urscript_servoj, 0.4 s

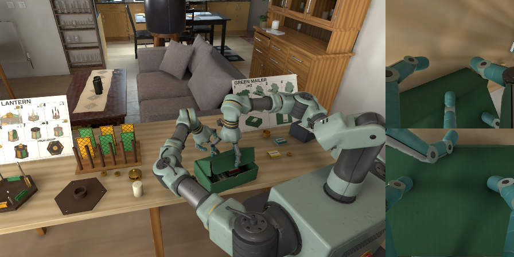R joints 101 13 -92 90 -114 111 -20, 487 -6 923, -4 0 -100, -49 -87 1, 117, tips 0 -66 147, 58 33 146, -57 33 147. L joints 78 16 -66 64 -114 95 -45, 617 -5 876, 0 -56 -83, 50 -72 48, 68, tips 0 42 147, 36 -21 147, -37 -21 147. Torso joints 262. Base. Camera -182 480 1605, 75 -35 -56, -42 -91 1
servoj([1.7557, 0.2296, -1.5984, 1.5680, -1.9896, 1.9381, -0.3462]) # right
rq_move(45) # right
set_thumb([0.000, -0.066, 0.147]) # right
set_index([0.058, 0.033, 0.146]) # right
set_middle([-0.057, 0.033, 0.147]) # right
servoj([1.3600, 0.2848, -1.1509, 1.1184, -1.9872, 1.6506, -0.7820]) # left
rq_move(133) # left
set_thumb([0.000, 0.042, 0.147]) # left
set_index([0.036, -0.021, 0.147]) # left
set_middle([-0.037, -0.021, 0.147]) # left
set_torso([0.262])
set_base([0.000, 0.000, 0.0000])

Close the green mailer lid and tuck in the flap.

servoj([1.7527, 0.2292, -1.5992, 1.5671, -1.9881, 1.9374, -0.3460]) # right
rq_move(93) # right
set_thumb([0.000, -0.060, 0.147]) # right
set_index([0.048, 0.027, 0.147]) # right
set_middle([-0.049, 0.028, 0.147]) # right
servoj([1.3595, 0.2855, -1.1504, 1.1201, -1.9874, 1.6498, -0.7810]) # left
rq_move(132) # left
set_base([0.000, 0.000, 0.0001])
